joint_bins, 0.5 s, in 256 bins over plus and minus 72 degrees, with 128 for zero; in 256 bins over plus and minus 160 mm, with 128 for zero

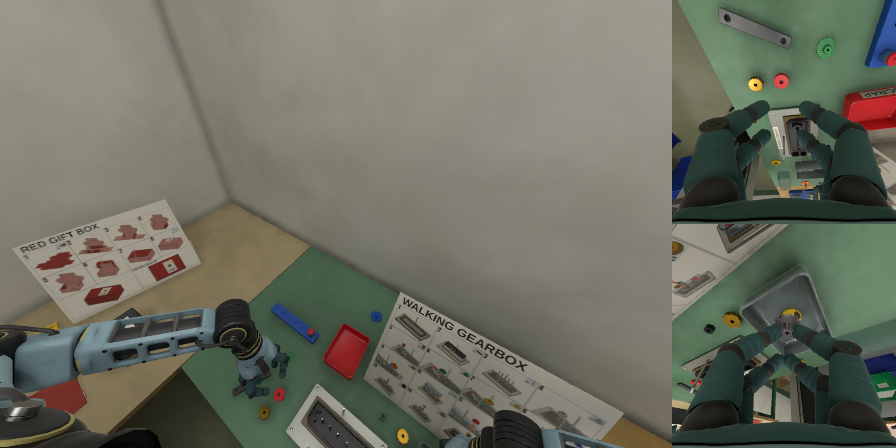R joints 51 71 -112 129 -126 47 30, 183 -197 87, -18 25 -95, -81 -58 1, 8, tips 18 -9 131, 19 16 131, -19 6 130, -19 -7 130. L joints 21 70 -62 128 -118 68 22, 270 210 134, -11 -20 -97, 85 -53 1, 30, tips 19 23 131, 19 -23 131, -19 -23 131, -19 23 131. Torso joints 830. Base. Camera 135 16 779, 74 15 -65, 20 -98 0

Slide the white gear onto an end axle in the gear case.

131 93 141 124 129 147 167 0 128 128 128 128 128 128 128 128 128 128 128 128 128 128 128 128 128 128 128 68 128 128 128 128 128 128 128 128 128 128 128 128 127 128 128 128
